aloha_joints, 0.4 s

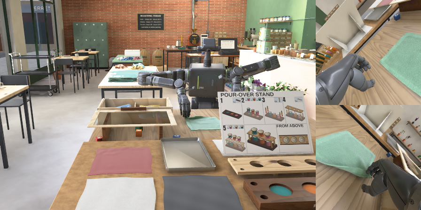R joints 101 53 -95 125 -130 62 -117, 496 -132 841, 10 4 -99, 93 35 11, 36, tips 15 21 124, 21 73 126, 4 72 125, -13 72 122, -28 74 110. L joints 135 44 -118 114 74 -64 74, 539 172 933, 2 0 -100, -100 -1 -2, 36, tips 15 -21 124, 21 -72 125, 4 -73 125, -13 -73 122, -28 -75 109. Torso joints 174. Base. Camera 2303 -33 1391, -95 -16 -26, -16 99 0
[2.357, 0.771, -2.062, 1.983, 1.295, -1.110, 1.298, 0.37, 0.015, -0.021, 0.124, 0.021, -0.072, 0.125, 0.004, -0.073, 0.125, -0.013, -0.073, 0.122, -0.028, -0.075, 0.109, 1.764, 0.921, -1.661, 2.189, -2.264, 1.081, -2.045, 0.38, 0.015, 0.021, 0.124, 0.021, 0.073, 0.126, 0.004, 0.072, 0.125, -0.013, 0.072, 0.122, -0.028, 0.074, 0.110, 0.174, 0.000, 0.000, 0.000]

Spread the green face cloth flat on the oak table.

[2.357, 0.770, -2.063, 1.983, 1.295, -1.109, 1.298, 0.38, 0.015, -0.021, 0.124, 0.021, -0.072, 0.125, 0.004, -0.073, 0.125, -0.013, -0.073, 0.122, -0.028, -0.075, 0.109, 1.742, 0.944, -1.671, 2.213, -2.296, 1.073, -2.033, 0.38, 0.015, 0.021, 0.124, 0.021, 0.072, 0.125, 0.004, 0.072, 0.126, -0.013, 0.073, 0.122, -0.028, 0.074, 0.110, 0.174, 0.000, 0.000, 0.000]
